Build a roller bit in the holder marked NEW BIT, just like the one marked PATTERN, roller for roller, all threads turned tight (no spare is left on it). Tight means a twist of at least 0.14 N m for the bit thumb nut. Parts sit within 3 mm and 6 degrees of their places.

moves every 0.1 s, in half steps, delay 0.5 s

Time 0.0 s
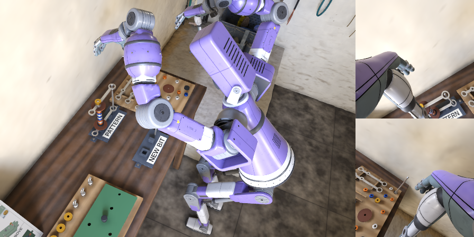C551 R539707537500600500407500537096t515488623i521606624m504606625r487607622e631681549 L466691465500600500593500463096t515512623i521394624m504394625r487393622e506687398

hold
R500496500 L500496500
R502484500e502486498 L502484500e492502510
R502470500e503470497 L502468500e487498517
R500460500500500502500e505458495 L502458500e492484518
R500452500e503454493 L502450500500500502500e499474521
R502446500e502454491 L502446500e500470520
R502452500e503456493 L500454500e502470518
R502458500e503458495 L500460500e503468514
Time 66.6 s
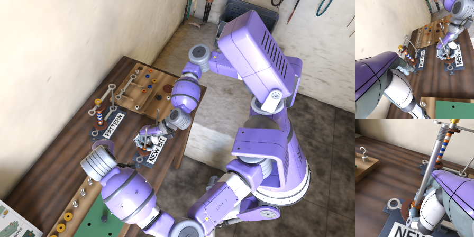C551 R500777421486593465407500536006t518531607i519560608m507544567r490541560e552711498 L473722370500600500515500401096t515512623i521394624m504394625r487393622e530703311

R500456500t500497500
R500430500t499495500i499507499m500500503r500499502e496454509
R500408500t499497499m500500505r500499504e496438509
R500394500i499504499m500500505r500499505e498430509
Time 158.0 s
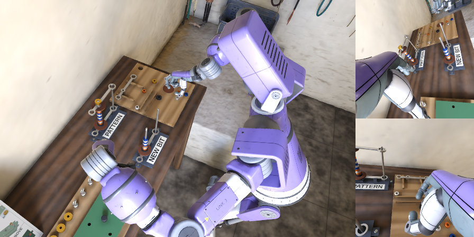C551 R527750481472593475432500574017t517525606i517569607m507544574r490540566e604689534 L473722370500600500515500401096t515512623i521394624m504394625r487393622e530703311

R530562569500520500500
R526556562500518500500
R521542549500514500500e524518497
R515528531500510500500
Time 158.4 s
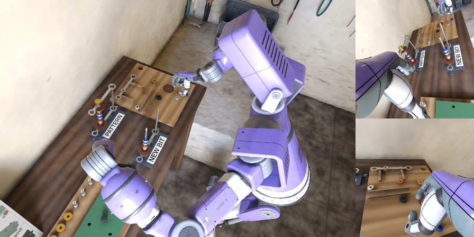C551 R534764498469593479445500583017t517525606i517569607m507544574r490540566e616695535 L473722370500600500515500401096t515512623i521394624m504394625r487393622e530703311

R507514515
hold
hold
hold
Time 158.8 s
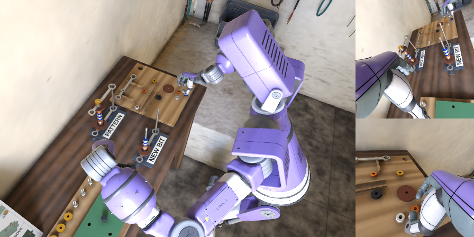C551 R540777512466593484457500590017t517525606i517569607m507544574r490540566e623699535 L473722370500600500515500401096t515512623i521394624m504394625r487393622e530703311

R488508494
R477520491
R477526491
R484526493
R493518497
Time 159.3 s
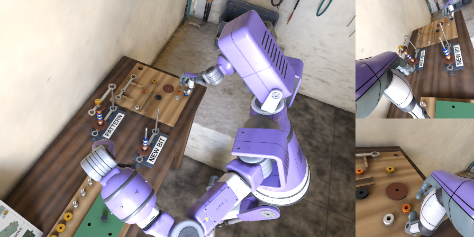C551 R542780515466593485460500591017t517525606i517569607m507544574r490540566e624699535 L473722370500600500515500401096t515512623i521394624m504394625r487393622e530703311

R500510500
R500504500
hold
hold
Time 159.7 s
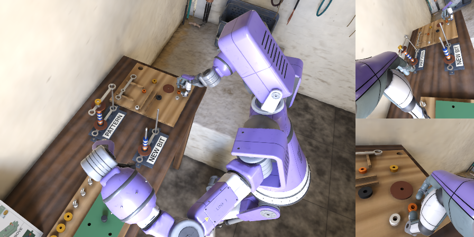C551 R538784514466593485460500591017t517525606i517569607m507544574r490540566e617702535 L473722370500600500515500401096t515512623i521394624m504394625r487393622e530703311

Rt500505500i500495500
hold
Ri500495500
Ri500495500
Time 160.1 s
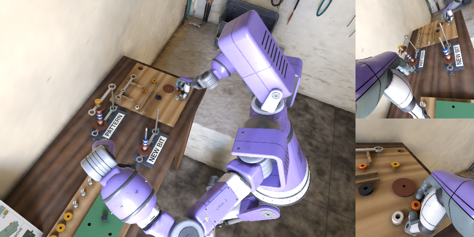C551 R538786513466593485460500591017t517525606i517569607m507544574r490540566e616702535 L473722370500600500515500401096t515512623i521394624m504394625r487393622e530703311

Ri500495500
Rt500502500i500495500
Rt500499500i500499499
Rt500502499i500498498m500500497r500500497
R500490498
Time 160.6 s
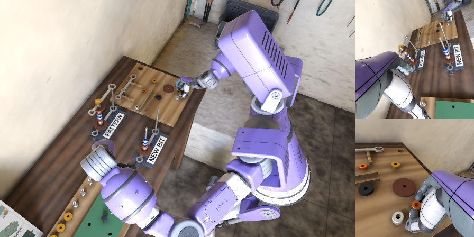C551 R538786513466593485460500591010t517529606i518564608m507544574r490540566e616702535 L473722370500600500515500401096t515512623i521394624m504394625r487393622e530703311

R500472498t501504499i501496499m500500497r500500497
R493454485500496500500m500500497r500500497
R480442464500490500500m500500497r500500497
R467436444500482500500t500503499m500500497r500500497
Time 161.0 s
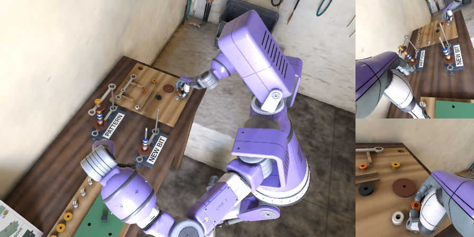C551 R537786513466593485460500591009t517529606i518561608m507544574r490540566e616702535 L473722370500600500515500401096t515512623i521394624m504394625r487393622e530703311

R462436433500478500500m500500497r500501497
R462438429500478500500e452480498
R461436427500478500500i500495498m500501498e444474496
R462438429500478500500m500501498r500501499
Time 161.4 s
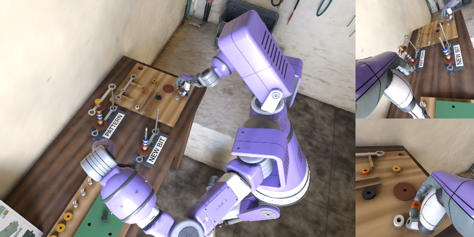C551 R536779511466593484458500591007t518531606i518561608m507544569r490540562e617700535 L473722370500600500515500401096t515512623i521394624m504394625r487393622e530703311

R459438427500478500500
R460438429500478500500
R460438429500476500500e441464484
R461438425500476500500e436460478
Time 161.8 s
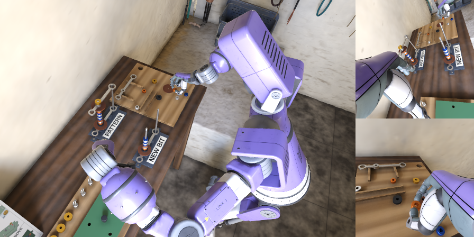C551 R528765496469593479444500583007t518531606i518562608m507544566r490541558e607696535 L473722370500600500515500401096t515512623i521394624m504394625r487393622e530703311

R462442422500478500500e435462474
R463450416500478500500e431470468
R466462413498476500500e434474463
R469474407498476500500e431478456
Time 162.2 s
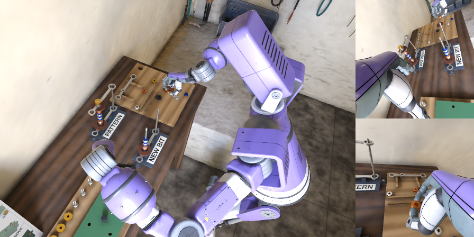C551 R520751480473593474431500572007t518531606i518561608m507545564r490542558e594690532 L473722370500600500515500401096t515512623i521394624m504394625r487393622e530703311

R474486403500478500500e427486449
R475494399500478500500e429492446
R478500400498478500500e434498441
R479502404498482500500e437502438
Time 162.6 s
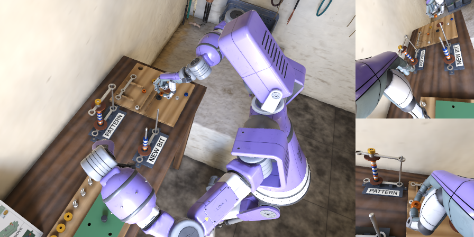C551 R511740462478593470419500559007t518531606i518561608m507545564r490542557e579683525 L473722370500600500515500401096t515512623i521394624m504394625r487393622e530703311

R478508413500488500500e441506437
R480510431500492502500e456506448
R485510450
R490506472
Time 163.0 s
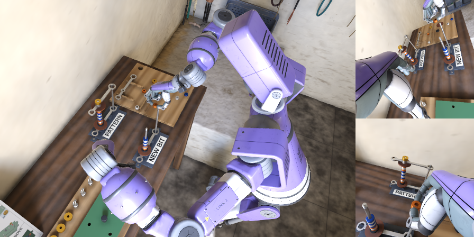C551 R506737441484593467410500544007t518531606i518561608m507545564r490542557e563680513 L473722370500600500515500401096t515512623i521394624m504394625r487393622e530703311

hold
R500500498
hold
hold
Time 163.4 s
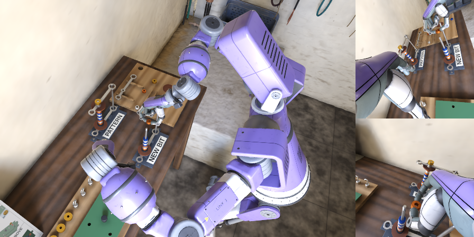C551 R501738423486593466407500536007t518531606i518561608m507545564r490542557e553681501 L473722370500600500515500401096t515512623i521394624m504394625r487393622e530703311

R500502500
R500506500
R500510500
R500512500
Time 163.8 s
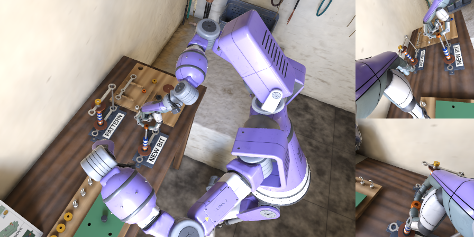C551 R500739421486593465407500537007t518531606i518561608m507545564r490542557e552682500 L473722370500600500515500401096t515512623i521394624m504394625r487393622e530703311

R500508500
hold
hold
R500518500
R500536500
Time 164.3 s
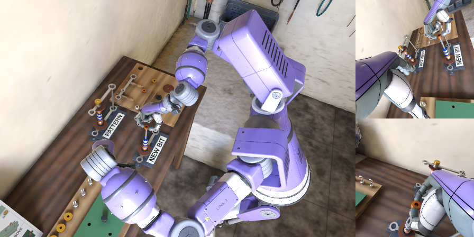C551 R500741421486593465407500537007t518531606i518561608m507545564r490542557e552683500 L473722370500600500515500401096t515512623i521394624m504394625r487393622e530703311

R500554500e495532497
R500564500e495536495
R500558500e495534495
R500538500
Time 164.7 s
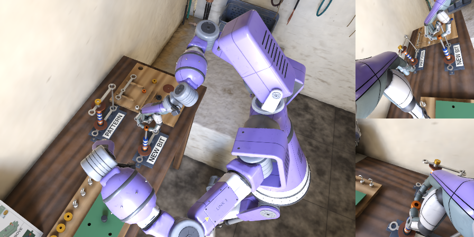C551 R501743421486593465407500537007t518531606i518561608m507545564r490542557e551685500 L473722370500600500515500401096t515512623i521394624m504394625r487393622e530703311

R500518500
R500506500
hold
hold
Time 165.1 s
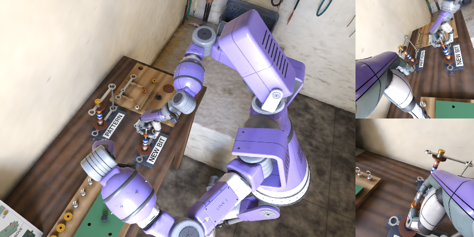C551 R500755421486593465407500536007t518531606i518561608m507545564r490542557e550692499 L473722370500600500515500401096t515512623i521394624m504394625r487393622e530703311

R500498500t500502499i501496498r500501500
R500496500t500501500i500499500r500501500
R500496500t500499500i500501500r500499500
R500492500t500498500i500501500r500499500
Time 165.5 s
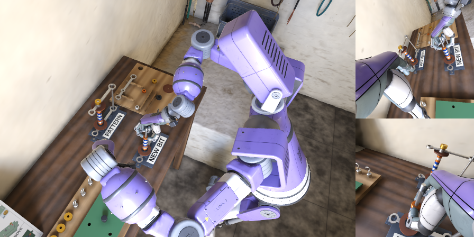C551 R500758421486593465407499536007t518531606i518561608m507545564r490542557e550694499 L473722370500600500515500401096t515512623i521394624m504394625r487393622e530703311

R500478500t500498500i500502499
R500458500t500497500i500502499
R500434500t499495500i499506500m500500502r500500501e505454505
R502416502i499505500m500499505r500499505e510440506
R507414515m500499507r500499506e521440520
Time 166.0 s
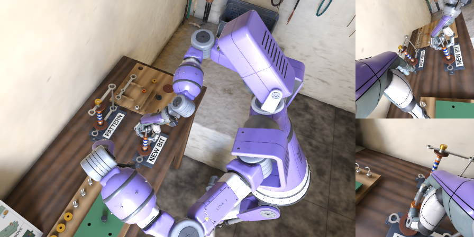C551 R501757421486593465407500537008t518530607i518563609m507545564r490542558e550693499 L473722370500600500515500401096t515512623i521394624m504394625r487393622e530703311

R513424532r500499506
R524456560500498498500m499500504
R534486587m499500503r500500502
R540504598500498500500e582506582
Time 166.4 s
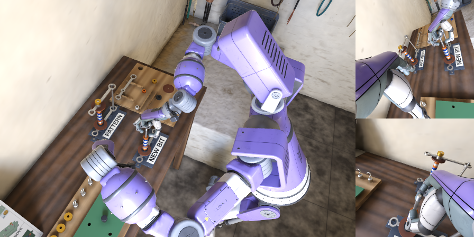C551 R500746421486593465407499537015t517526607i517567608m507545565r490541558e551684500 L473722370500600500515500401096t515512623i521394624m504394625r487393622e530703311

R540506596500496500500m500500501r500500501e591506576
R539510594e598514570
R540516596e604518563
R539530594500498500500e606526552
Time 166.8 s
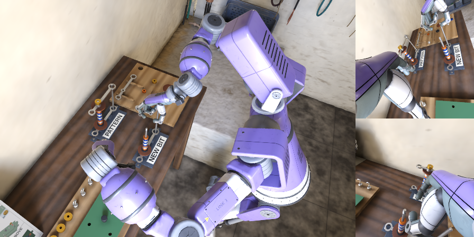C551 R505733431487593465407500536017t517524607i517569608m506544572r490540565e562679512 L473722370500600500515500401096t515512623i521394624m504394625r487393622e530703311

R536542588500496500500
R532554581
R532564577
R531568575502498498500
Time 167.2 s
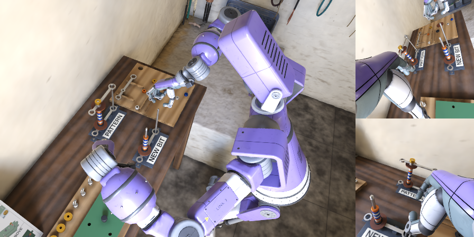C551 R514734451487593465406500534017t517524607i517569608m506544574r490540566e583682527 L473722370500600500515500401096t515512623i521394624m504394625r487393622e530703311

R529570574500496500500
R528568572
R530568571500498500500
R531570573
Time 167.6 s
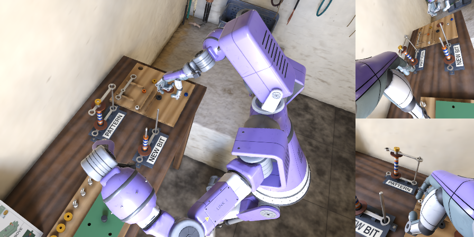C551 R521744470487593464405500533017t517524607i517569608m506544574r490540566e605690534 L473722370500600500515500401096t515512623i521394624m504394625r487393622e530703311

R528568570500498500500
R527566568
R524558562500498500500
R519544549
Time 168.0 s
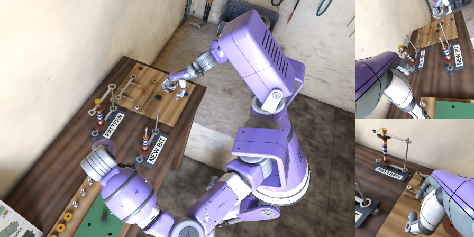C551 R528760486488593464405500530017t517524607i517569608m506544574r490540566e620695535 L473722370500600500515500401096t515512623i521394624m504394625r487393622e530703311

R514530534
R505514515502500500500
R501504504
R500500500
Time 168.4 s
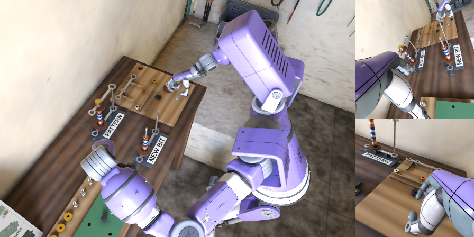C551 R535774501489593464404500529017t517524607i517569608m506544574r490540566e627697534 L473722370500600500515500401096t515512623i521394624m504394625r487393622e530703311

R500500500
R500502498
R497510486
R494518475e478504503
